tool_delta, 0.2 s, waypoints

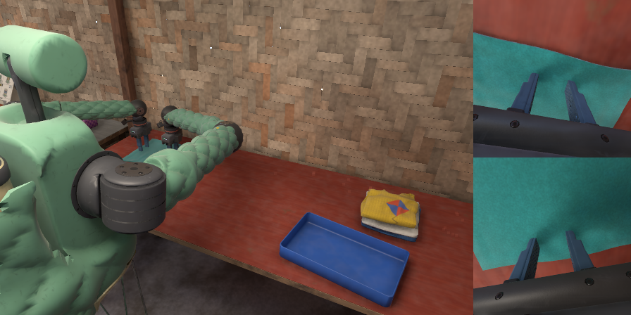R -311 839 1529, -3 100 1, 42 0 91, 40. L -476 839 1604, 2 100 -1, 42 0 91, 40. Base. Camera 1644, 0 49 87, 100 0 0

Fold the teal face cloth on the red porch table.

R500500504500500500500 L500499503500500500500 B500500500
